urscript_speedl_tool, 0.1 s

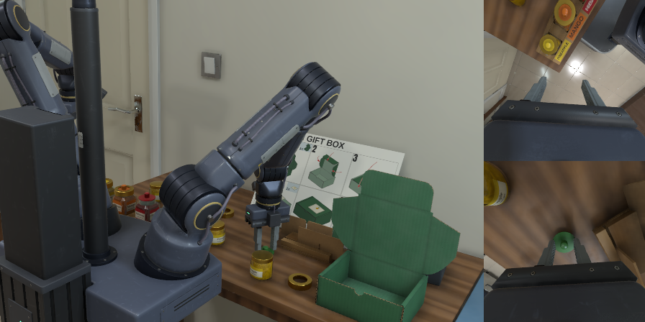R 90 663 1289, 0 100 0, 91 0 41, 36. L -473 445 1495, 0 100 0, -15 0 -99, 70. Base. Camera 686, 1 31 95, 100 -4 0

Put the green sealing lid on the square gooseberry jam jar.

speedl(in_tool([0.005, -0.003, 0.000, 0.00, 0.00, 0.00]), a=5) # right
rq_move(236) # right
speedl(in_tool([0.000, 0.000, 0.000, 0.00, 0.00, 0.00]), a=5) # left
rq_move(92) # left
set_base([0.000, 0.000, 0.00])
